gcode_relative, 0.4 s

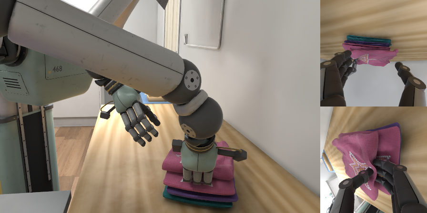R 568 -55 82, -12 61 -79, 15 -77 -62, 2, tips 0 -9 142, 23 8 145, 0 11 146, -23 7 145. L 410 7 145, 65 14 -74, -22 98 0, 105, tips 0 62 145, 23 -60 147, 0 -60 147, -23 -60 147. Base. Camera 687 -608 398, -37 89 -27, 92 39 3

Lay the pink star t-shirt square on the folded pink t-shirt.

T1 G91 G1 X1.3 Y-4.3 Z3.4 A0.0 B0.0 C0.0 S0.3
T1 M100 (thumb) 0.0 1.0 0.1
T1 M100 (index) 0.0 -1.5 0.6
T1 M100 (middle) 0.0 -1.4 0.3
T1 M100 (ring) 0.0 -0.9 -0.3
T2 G91 G1 X0.0 Y0.0 Z0.0 A0.0 B0.0 C0.0 S105.4
